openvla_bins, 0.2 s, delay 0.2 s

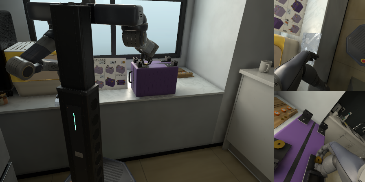R 75 -229 1554, -2 91 41, 100 -1 7, 19, tips 13 30 124, 24 62 125, 6 64 125, -10 43 56, -22 42 51. L -502 41 1280, -40 91 4, -22 -5 -97, 96, tips 15 12 123, 21 -106 124, 4 -106 125, -13 -107 122, -28 -104 102. Base. Camera 1392, 3 -91 -41

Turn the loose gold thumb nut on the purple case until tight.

128 128 128 128 131 131 11 128 127 128 128 129 128 128 128 128 128 128 128 128 128 128 128 128 128 128 128 128 255 128 128 128 128 128 128 128 128 128 128 128 128 128 128 128 128 128 128
